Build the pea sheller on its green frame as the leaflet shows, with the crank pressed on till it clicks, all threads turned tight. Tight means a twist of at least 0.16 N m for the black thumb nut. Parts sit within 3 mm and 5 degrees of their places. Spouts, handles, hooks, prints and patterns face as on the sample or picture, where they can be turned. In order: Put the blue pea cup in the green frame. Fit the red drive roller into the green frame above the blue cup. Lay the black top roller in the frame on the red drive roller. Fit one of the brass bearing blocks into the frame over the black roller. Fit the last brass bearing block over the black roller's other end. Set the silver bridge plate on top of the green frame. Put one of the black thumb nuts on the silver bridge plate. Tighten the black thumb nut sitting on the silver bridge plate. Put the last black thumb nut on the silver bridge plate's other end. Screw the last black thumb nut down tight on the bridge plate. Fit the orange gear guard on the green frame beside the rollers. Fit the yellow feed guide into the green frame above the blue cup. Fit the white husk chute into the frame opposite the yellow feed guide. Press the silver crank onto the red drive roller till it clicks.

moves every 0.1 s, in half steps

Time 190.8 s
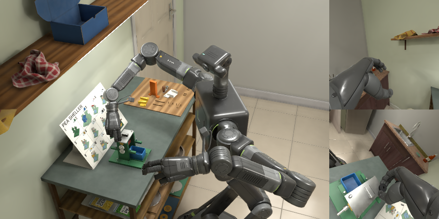C537 R428805604500600500508500400016t516532623i523563624m506564623r490540564l479540557e472724677 L483719462433565535573550547062t515492624i524415625m506415625r490460566l479461559e602739456

R499498497502582501500t502530487i498487496m500486495r500500497
R498498499499576502500t502527488i498488496m500487495r500500497l501500498
R498498499499550502500t501524491i499490497m500489496r500500497l501501498
R498498499500528500500t501519493i499493498m500492497r500500497l500501498
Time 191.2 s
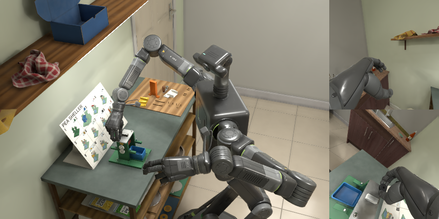C537 R428805604500600500464500407016t516532623i523563624m505564624r490540560l479540555e475712675 L484719462433565535573550547062t515492624i524415625m506415625r490460566l479461559e602739456

R496498499500520500500t501514496i499495499m500494498l500500498
R496498501500518500500t501511497i500497499m500496499r500501498l500500498
R497498501500518500500t500508498i500499500m500497499l500501498
R497500501502518501500t500507498
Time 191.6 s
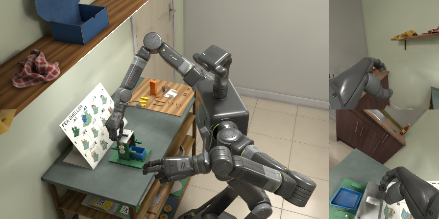C537 R428804603500600500451500413018t516531624i524563625m506564625r491541558l479541552e476706671 L484719462433565535573550547062t515492624i524415625m506415625r490460566l479461559e602739456

R497500503502518501500t500506498i499500500m500498499r499501499e503478478
R497500503500518500500t500505499e503488491
R497500503500520500500t500507498i500499499m500497499r499502499e503496499
R497500501500520500500t501510497i500497499m500495499e503496499
